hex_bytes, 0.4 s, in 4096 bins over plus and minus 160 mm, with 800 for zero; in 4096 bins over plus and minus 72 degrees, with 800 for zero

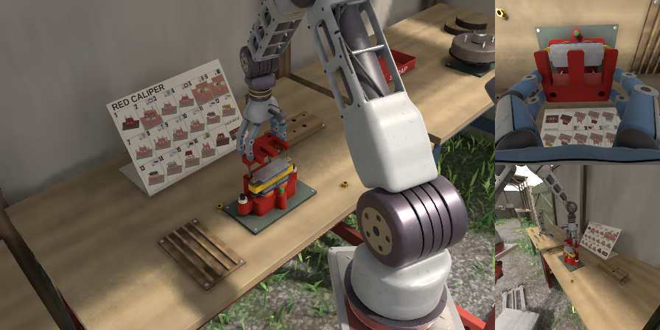R 5 735 1047, 0 100 0, -75 0 -66, 101, tips 18 -59 147, 18 58 147, -18 58 147, -18 -59 147. Base. Camera 1752, -3 61 79, 100 5 0

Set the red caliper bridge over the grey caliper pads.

80480595680080080051C80080C7FA8008008008008008008007F47F4800800800
